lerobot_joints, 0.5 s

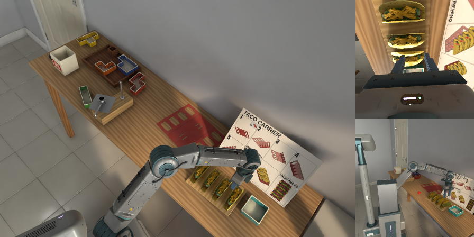R joints 79 39 -41 74 26 76 45, -66 -573 105, 1 0 -100, 27 -96 0, 52. Torso joints 405. Base. Camera -304 37 1300, 46 -40 -80, -58 -81 7
{"j1.pos": 78.7, "j2.pos": 39.2, "j3.pos": -41.0, "j4.pos": 74.1, "j5.pos": 26.0, "j6.pos": 76.2, "j7.pos": 44.9, "grip.pos": 47, "t1.pos": 405.0, "forward.pos": 0.0, "left.pos": 0.0, "turn_left.pos": 0.0}

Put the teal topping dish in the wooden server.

{"j1.pos": 83.3, "j2.pos": 41.4, "j3.pos": -40.6, "j4.pos": 70.1, "j5.pos": 26.8, "j6.pos": 78.0, "j7.pos": 42.7, "grip.pos": 47, "t1.pos": 405.0, "forward.pos": 0.0, "left.pos": 0.0, "turn_left.pos": 0.1}
